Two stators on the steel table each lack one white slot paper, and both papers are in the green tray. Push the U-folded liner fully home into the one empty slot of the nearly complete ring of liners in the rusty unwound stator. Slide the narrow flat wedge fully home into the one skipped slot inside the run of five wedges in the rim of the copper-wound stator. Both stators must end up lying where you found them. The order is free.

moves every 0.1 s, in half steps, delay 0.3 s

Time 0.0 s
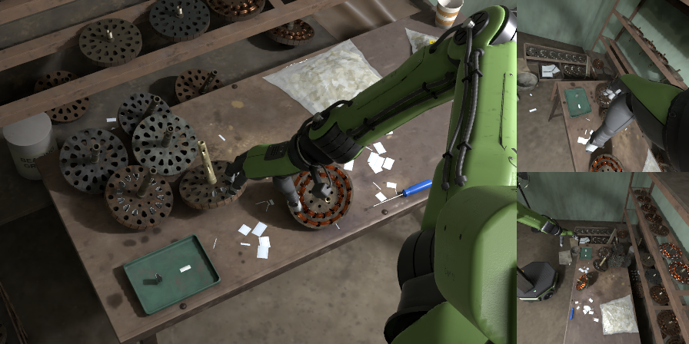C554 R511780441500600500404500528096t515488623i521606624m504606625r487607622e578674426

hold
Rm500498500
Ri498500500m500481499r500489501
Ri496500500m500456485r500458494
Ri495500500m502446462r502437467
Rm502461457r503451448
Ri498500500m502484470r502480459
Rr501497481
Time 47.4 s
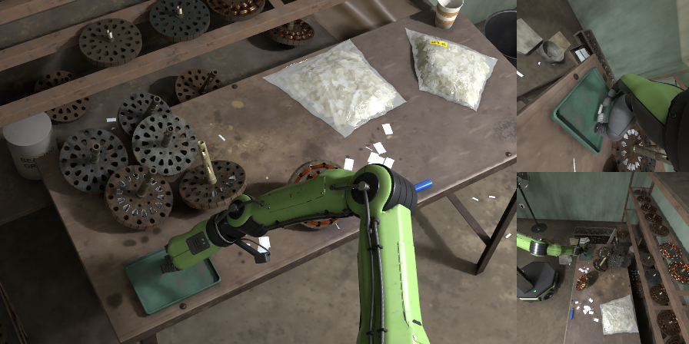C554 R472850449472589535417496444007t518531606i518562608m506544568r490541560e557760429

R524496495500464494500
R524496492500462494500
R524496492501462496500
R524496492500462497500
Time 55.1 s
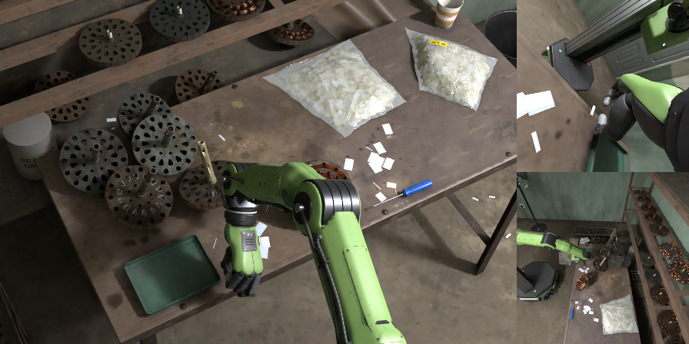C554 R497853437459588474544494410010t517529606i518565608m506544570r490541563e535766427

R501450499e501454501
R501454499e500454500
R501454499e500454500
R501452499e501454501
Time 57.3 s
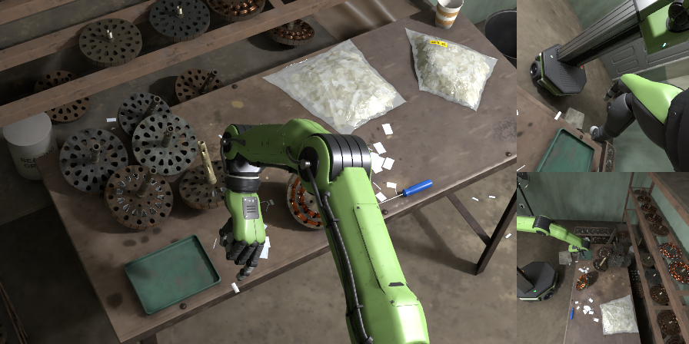C554 R497825437459588474544494410051t517504624i514596626m506544574r490540566e535736427

Rt499506501i500497501
R501510496502500507500t500513501i500489502
R505524491503502514500t500514501i500489501
R508540491506502522500i500487500
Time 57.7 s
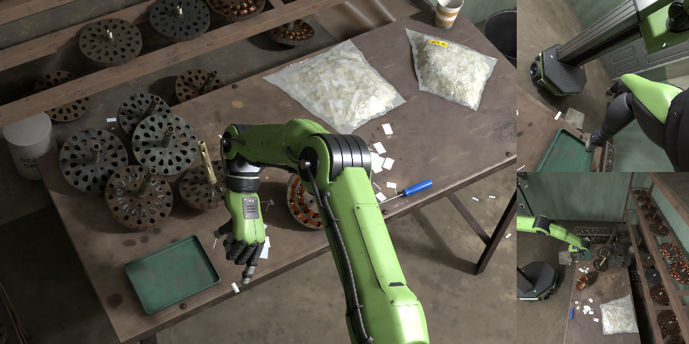C554 R497825437459588474544494410072t515488623i515606624m506544574r490540566e535736427

R508552494513502529500i500489500
R508556494516502532500t500503498i500488500
R507554496519502532500t500509499i500488500
R506550497522502532500t500511500i500488500
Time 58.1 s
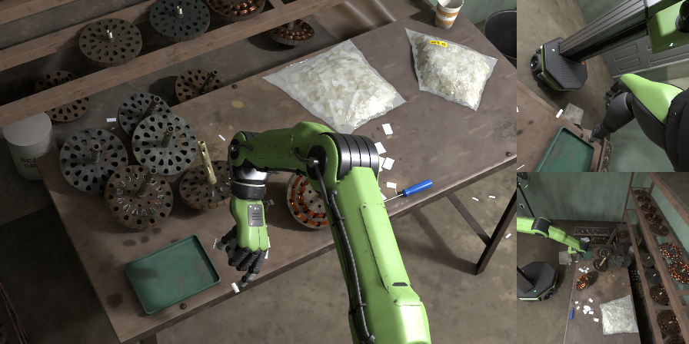C554 R498829435451584477544500410049t515504626i515592625m506544574r490540566e540737428

R504548496523502531500t500512500i500488500
R504546493526502528500t500510500i500488500
R504542493526502525500t500509500i500488500
R506538494527502523500t500509500i500494500
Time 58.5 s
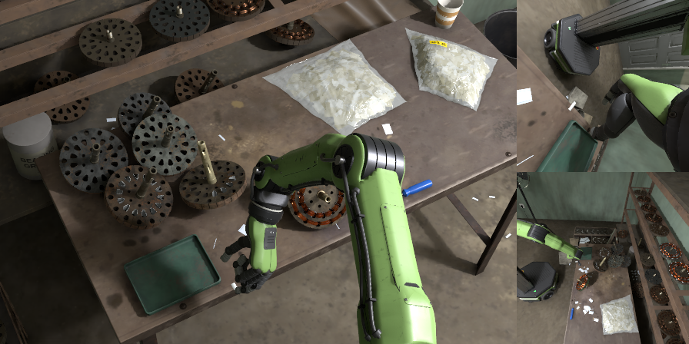C554 R499840435432573488540522411033t515512624i515576625m506544574r490540566e550741429

R504536493530502523500t500510500i500495500
R505532491533500520500t500505500
R507528490533500518500t500503499i501493498m500500499r500500499
R507526490533502515500t500501500i500499500m499500500r500500501
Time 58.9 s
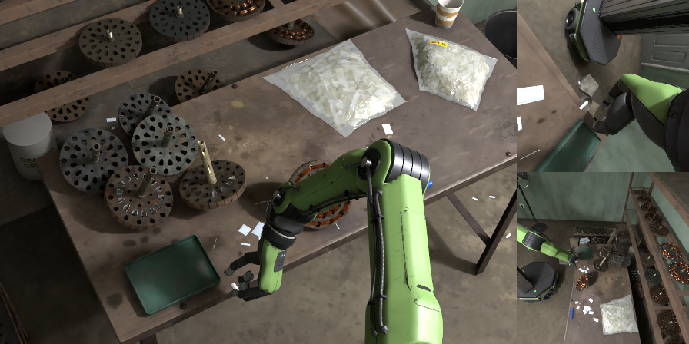C554 R499849434419559501532546417015t515523624i515563626m506544574r490540566e560746430

R507524487534502513500t500501500i500499500
R507518487536500512500t500505499i500497499m500500498r500501499
R510516487536500509500t500502500i500502500m501500500r500501500
R510512487536502506500t500502500i500500499
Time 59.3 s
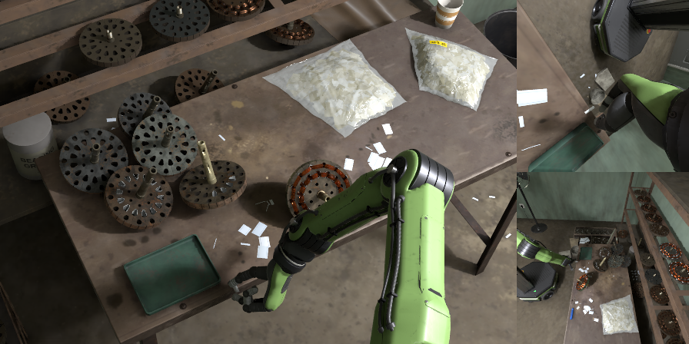C554 R500854433412546514524568431006t515529624i516558625m506544574r490540565e571752428

R511508486535502503500t500503499i500498499m500500498r500500498
R511504486537500499500m500500497r500500497
R511502488538500498500m500500497r500500497
R507500498532500498500m500500497r500500497
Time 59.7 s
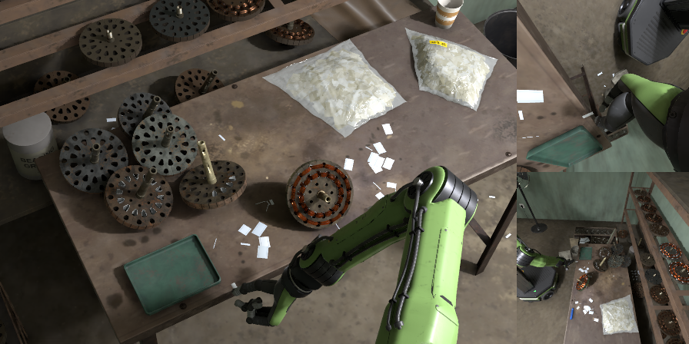C554 R502857430409534525518585451004t515532624i516558625m507544574r490541566e581759425

R503498508528498499500m500500497r500500497
R496498513516496501500m500500497
R495500511506498503500m500500497r500501498
R495502511502498504500
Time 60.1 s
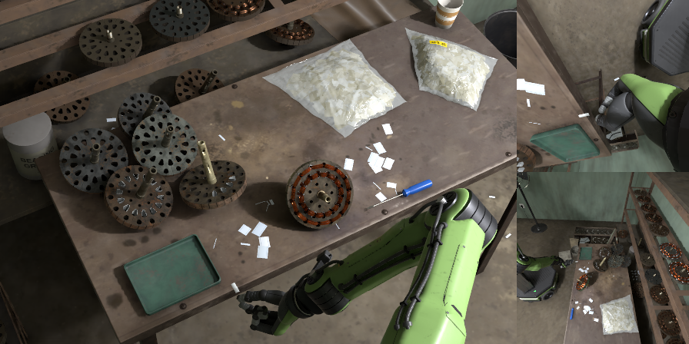C554 R504858429410527533519595474000t515535623i516555624m507544570r490541562e590767420

R493502510499498504500
R493502510499498504500
R493500510499498504500
R496500510499498507500
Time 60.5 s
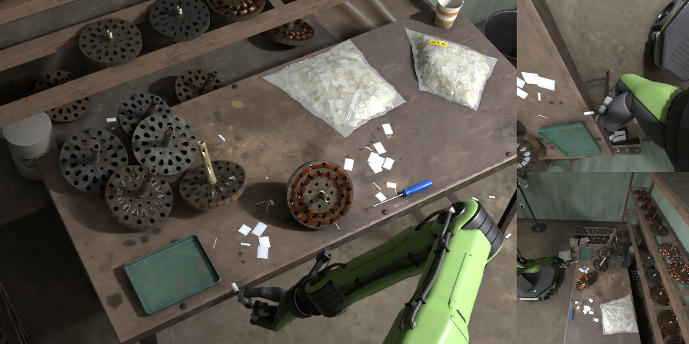C554 R503857431408523533517597482000t515535623i516555624m507544566r490542559e592771418

R496500510499496507500
R497502509500496506500
R497502506500498503500
hold
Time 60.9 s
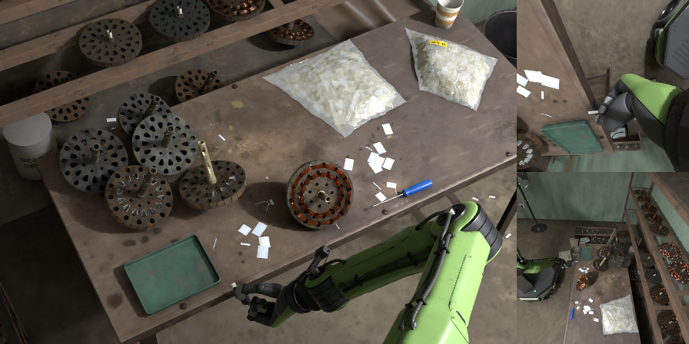C554 R502858434407520531514597481000t515535623i516555624m507544566r490542559e593772417

hold
hold
hold
hold
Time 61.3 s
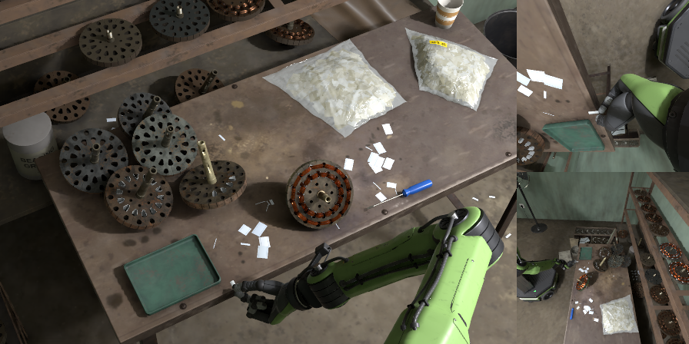C554 R501858435406517530512598481000t515535623i516555624m507544566r490542559e593773417

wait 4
R500498500497500500500
R501498499496500499500t500498501i500503501m500500501r500500501
R501498499491498497500t500494501i499508501m500499503r500499504
R501496501486498498500t500491502i499512502m499500507r500498506
R502496504483498498500t500492501i499510501r500499505
